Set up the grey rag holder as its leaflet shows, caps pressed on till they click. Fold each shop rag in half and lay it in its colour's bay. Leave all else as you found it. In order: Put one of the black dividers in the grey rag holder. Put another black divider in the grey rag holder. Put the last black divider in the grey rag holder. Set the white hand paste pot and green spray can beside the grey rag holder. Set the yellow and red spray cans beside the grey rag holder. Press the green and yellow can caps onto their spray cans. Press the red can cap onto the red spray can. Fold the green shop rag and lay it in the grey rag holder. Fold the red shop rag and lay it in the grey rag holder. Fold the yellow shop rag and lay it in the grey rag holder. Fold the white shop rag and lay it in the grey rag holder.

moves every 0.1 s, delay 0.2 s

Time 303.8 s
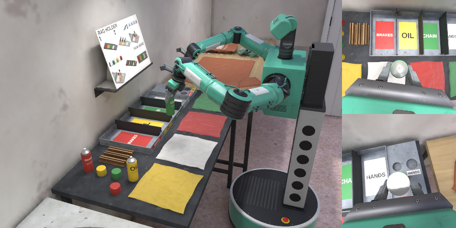C528 R508694749454587518535500594054e612636787 L494670609464591521551500586044e561635516

B500487500
B500494500
hold
hold
hold
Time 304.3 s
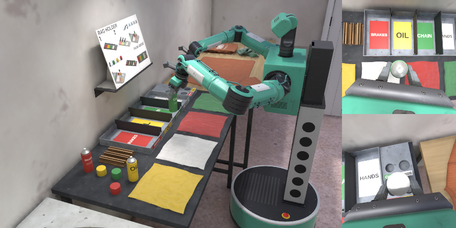C528 R511694757454587518535500594054e615636796 L497670616464591521551500586044e564635525

hold
hold
R498501504
R494503508
R488508514
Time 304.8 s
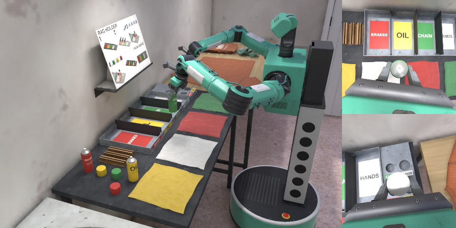C528 R511694757454587518535499594054e615636796 L497670615465591522551500586044e564635525

R482511520500500500500
R478515524
R477516525
R482518519500500500500
R488519513
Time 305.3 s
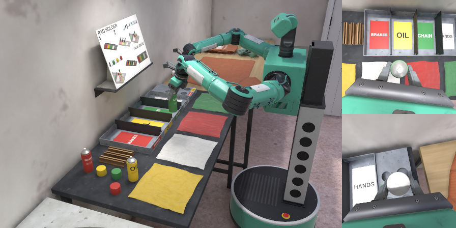C528 R501700766454587518535499594054e611640795 L497670615465591522551500586044e564635525

R494518506
R498515503
R500513501
R500510501
R500505500
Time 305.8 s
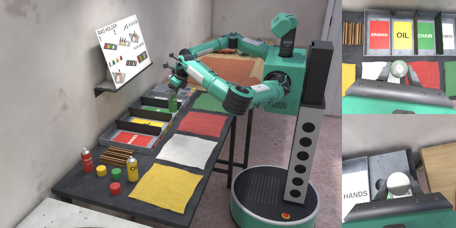C528 R495710770455587518535499594054e607646792 L497670615465591522551500586044e564635525

R501501500
hold
hold
R502501500
R502503500
R502505500
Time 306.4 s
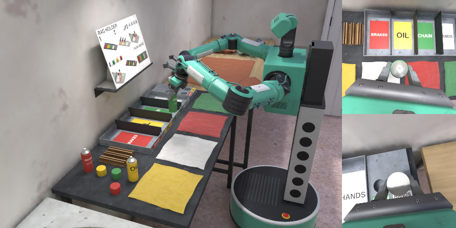C528 R495713770454587518535499594054e607648792 L497670615465591522551500586044e564635525

R501504500
R501502500
hold
hold
R502501500
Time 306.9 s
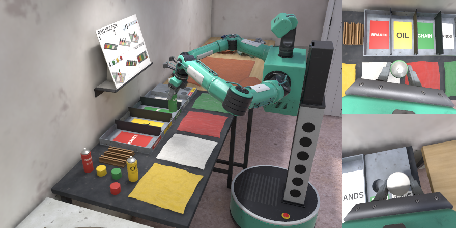C528 R495716770454587518535499594054e606649792 L497670615465591522551500586044e564635525

R502504500
R501507501
R501508501
R502508500
R502505499
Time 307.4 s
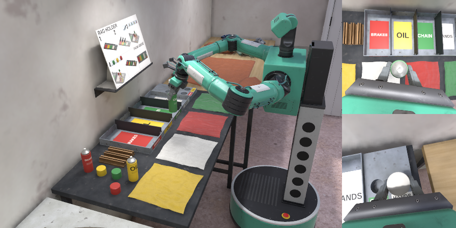C528 R495718771454587518535499594054e606650792 L497670615465591522551500586044e564635525

R501502500
hold
hold
hold
R501501500500500500514
R501500501
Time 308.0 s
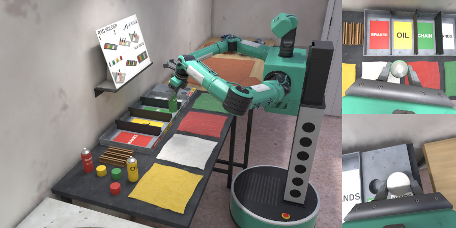C528 R495720770454587518535499594054e606652792 L497670615465591522551500586044e564635525

hold
hold
hold
hold
R502496500
R503493500
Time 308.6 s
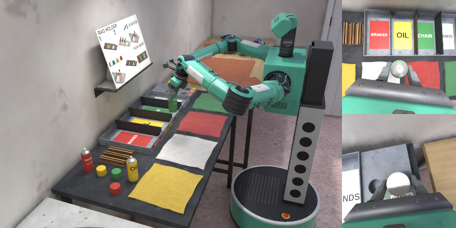C528 R495720770454587518535499594068e606652792 L497670615465591522551500586044e564635525

R505486499
R507477498
R509471497e505484502
R510469497
R508473497
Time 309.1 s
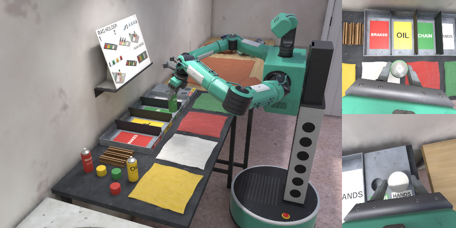C528 R496715770454587518535499594068e607649793 L497670615465591522551500586044e564635525

R506480498
R504488499
hold
hold
hold
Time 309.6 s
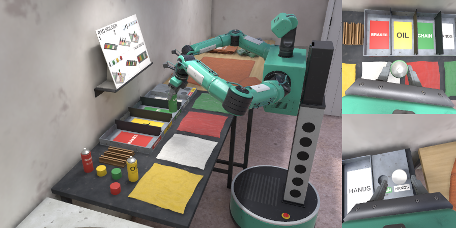C528 R500703769454587518535499594068e610642794 L497670615465591522551500586044e564635525

hold
R506497502 L502499506
R512495503500499499500 L501500514500501500500
R521492506499498499500 L501502527500502500500
R529489508499497498500 L501503538500502501500
R537486512499497497500 L501504547500503501500e476483534
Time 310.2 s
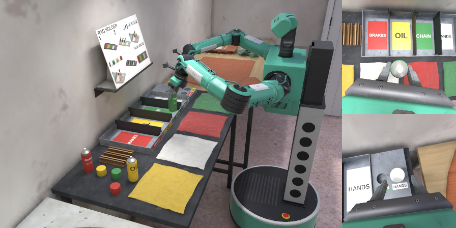C528 R503702770455588517534499594068e612642796 L497671619465591522552499585044e563634526

R543485513499496497500 L501504551500503501500e475481539
R545484513498496497500 L501505552500503500500e475483543
R545484512498496496500 L501505553500504500500e476487544
R544484512499496496500 L500505552501504501500e478490545
R544484512499496496500 L500505552501503501500e480491546
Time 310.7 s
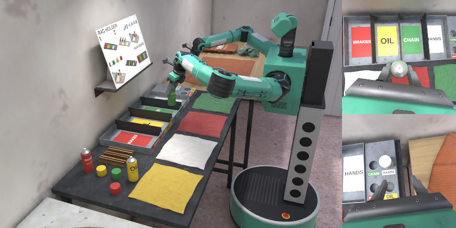C528 R523694777458590512528500596068e630639806 L495674645466591524557500582044e550625543

R545484512499497496500 L501505552500503501500e482493548
R544484512499497496500 L500505552500504501500e483497549
R540485511499496497500 L500506552e486497549
R533487508499497497500 L500505551501503500500e488499550
R524492505499498497500 L500505551501504501500e490502550
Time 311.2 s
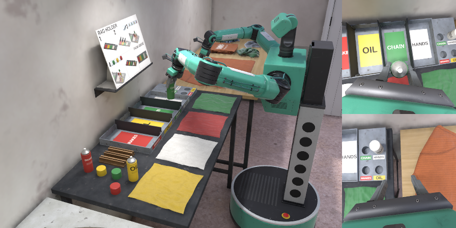C528 R546686784464593508521499598068e651639813 L494678674467591526562500578044e539621568

R514494503 L499505551501504501500e492504550
R507497501 L500506551500503501500e494506552
L500505551500503500500e497507552
L500505551501504500500
L500505551501504501500
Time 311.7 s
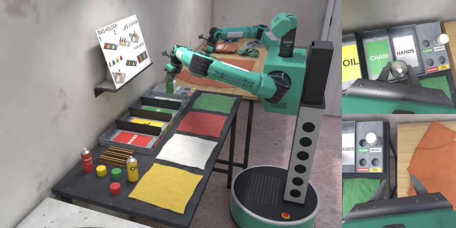C528 R555683787466594506519500598068e661639814 L493682703469591528567500575044e533621594

L500505551501503501500
L500504551501503501500e508513553
L499505550501503501500e511515554
L499505549500503501500e514520555
L500509544500503501500e516521551
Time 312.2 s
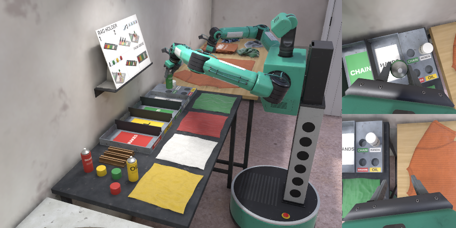C528 R555683787466594507519500598068e661639814 L491686732471591531571499570044e534627622

L500513536501503501500
L499516523
L499518512
L499517505
L499515503
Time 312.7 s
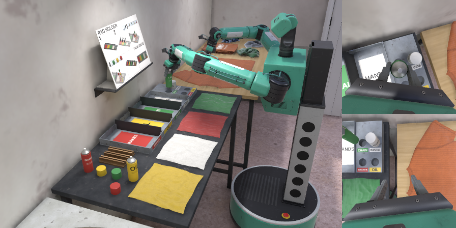C528 R555683787466594507519500598068e661639814 L490694751472590532574500567044e540637645

L500513502
L501511502
L500505500
L500501499
hold
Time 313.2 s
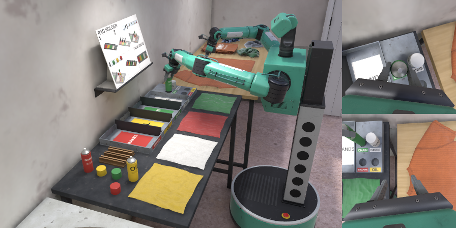C528 R555683787466594507519500598068e661639814 L490702754472590532574500567044e541643649

hold
hold
hold
R500498498 L501498497
R500498497 L501498496
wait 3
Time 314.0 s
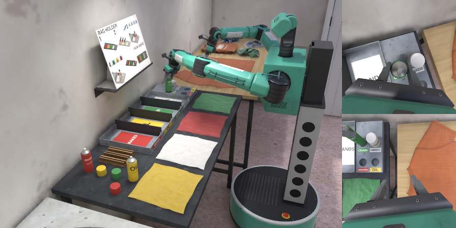C528 R555683787466594506519500598068e661639814 L490702754472590532574500567044e540643649

L501499499
L501500499499500499500
L501502499
L501503499
L500504498500500500500
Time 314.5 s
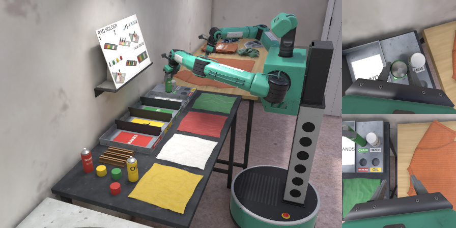C528 R555683787466594507519500598068e661639814 L490703754472591531574499567044e541644650

L501504498
hold
hold
hold
L501501498
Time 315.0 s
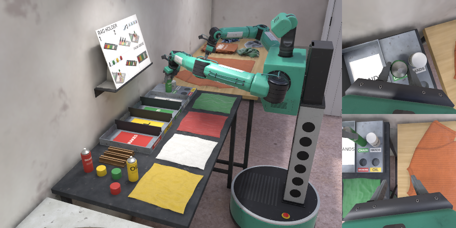C528 R555683787466594507519500598068e661639814 L490705754473591531574499567044e541645650

L501504498e502503505
L500507498e502505506
L501507499e502507505
L501507498e501509504
L501505498e501508504
L501502498e502503504
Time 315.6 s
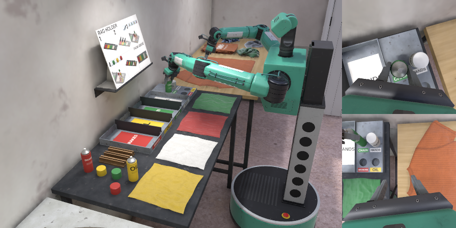C528 R555683787466594507519500598068e661639814 L490708754473591531574499567044e541646651

Le502502504
hold
hold
L501500499500500500512
hold
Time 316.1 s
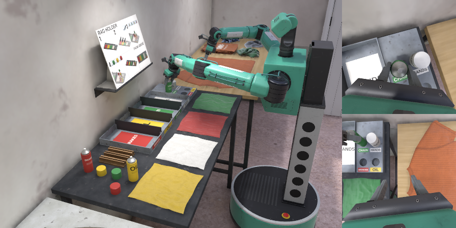C528 R555683787466594507519500598068e661639814 L490710754472591531574499567044e541647651

L501499499
hold
hold
L501496498
L501492497
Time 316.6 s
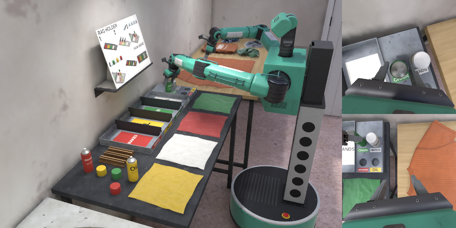C528 R555683787466594507519500598068e661639814 L490710754472591531574500567056e541647651

L502483497
L503475496
L503470494
L503468491
L501474478500497499500e494480482
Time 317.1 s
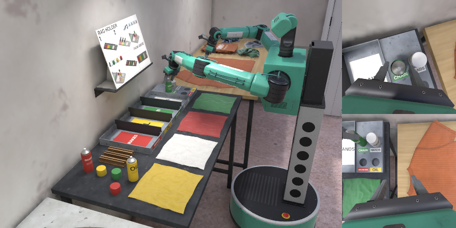C528 R555683787466594507519500598068e661639814 L490704753472591531574500567056e541644650

L499480465500495499500
L495487454500494500500
L495493449500493500500
L495496448500493500500e488485456
L495496449500493500500
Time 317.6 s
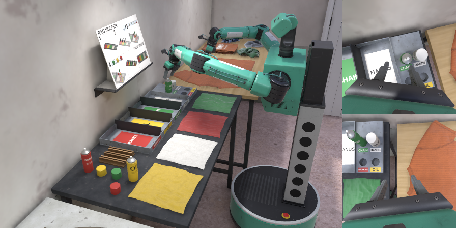C528 R555683787466594506519500598068e661639814 L490691740471591529570499571056e536633635

L495496449500493500500
L495496448499493499500
L495495448499493499500e497492459
L495496449500493500500e500490460
L495495449500493500500
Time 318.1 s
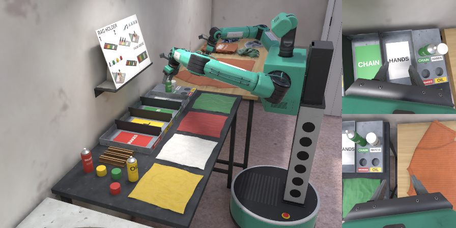C528 R555683787466594506519500598068e661639814 L488689713467591525560500580056e532626609

L496496448500493500500
L495496448500492500500
L495496449500492499500e506496461
L495495449499493499500
L496495450499493500500
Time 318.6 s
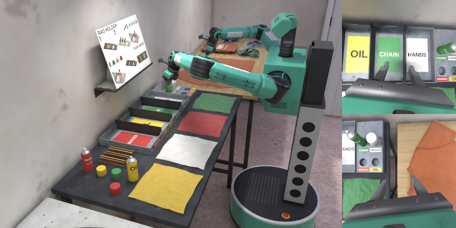C528 R555683787466594506519500598068e661639814 L486687686463591521549499587056e534622585

L496496454500494500500
L497497461500495500500
L498497472500496500500e506500482
L499498483500497500500
L500499492
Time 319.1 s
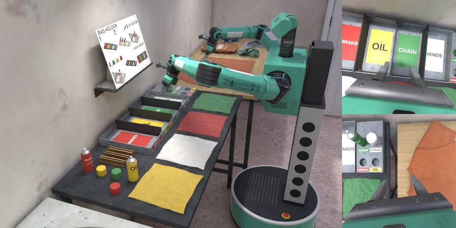C528 R555683787466594507519500598068e661639814 L485685661461591517538499593056e539622565

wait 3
R501499499
hold
L501499500
hold
hold
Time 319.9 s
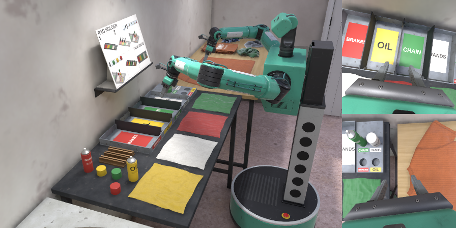C528 R555683787466594507519500598068e661639814 L484685656461591515536499593056e541622562

hold
B500502500
B500507500
B500515500
B500523500
B501530500
B501537500
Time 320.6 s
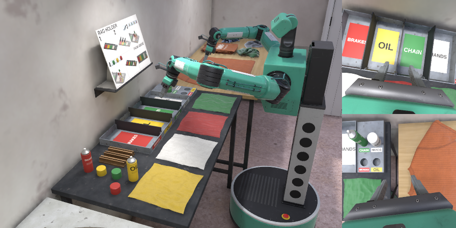C528 R554684785466594506519500598068e660639811 L484685654461591515536500593056e540622559

B501544500
B500550500
B500556501
B501561501
B501564500
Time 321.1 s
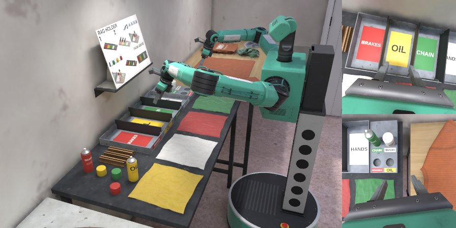C528 R546683765466594506519500598068e652639792 L475685634461591515535500593056e532622539

B501567500
B501570501
B501571501
B501571501
B501572500
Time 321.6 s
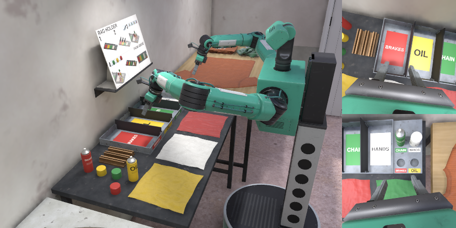C528 R532683732466594506518500598068e638639759 L462685601461591515535500594056e519622507

B501571500
B500568501
B500565501
B501561500
B501557500
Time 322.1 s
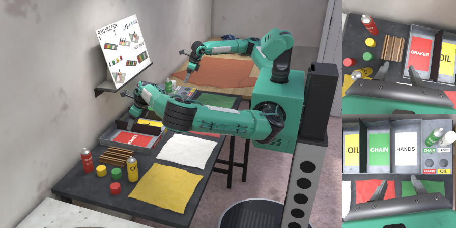C528 R518683695466594507518500598068e624639724 L448685565461591515535499594056e505622471

B501552500
B501546500
B501540501
B500532501
B500525500
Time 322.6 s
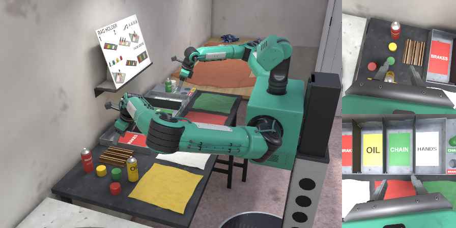C528 R507683667466594507518500598068e613639696 L437685537461591515535499594056e494622443

B500518500
B500510500
hold
hold
R500500496 L497500504500500500510
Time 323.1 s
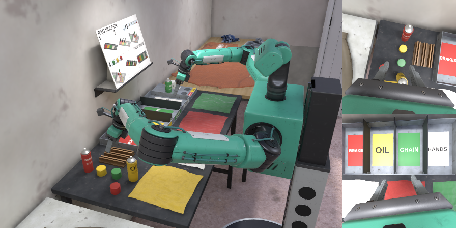C528 R502683656466594507518500598068e608639684 L432685525461591515535499594056e490622431

R497500487500499500500 L489501506
R491501475500497500500 L478504512
R487502466500496500500 L469506518
R485502458500495500500 L463507522500500501500e487507536
R485502453500494500500 L460507524e487509540
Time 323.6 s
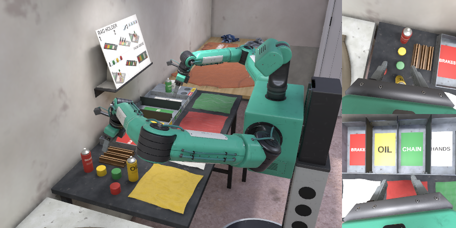C528 R501684651466594506516500599068e605639684 L428686528461591515535499594066e487623436

R484503451500494500500 L459507525e487513544
R484503451500494500500 L460508525501501501500e488517544
R484503451500494500500 L464512522e490520541
R484503451500495501500e462492484 L470518518e492521536
R484503451499495501500e461491481 L482523511
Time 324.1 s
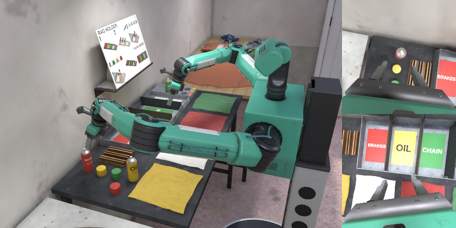C528 R493686626466594503506499600068e588635679 L405691541461591515535499594066e480629456

R484502451499494500500 L492525505
R485502456500494500500 L497526500
R487502462500495500500 L499526500
R491501473 L500521500
R496500483500498501500 L500515500
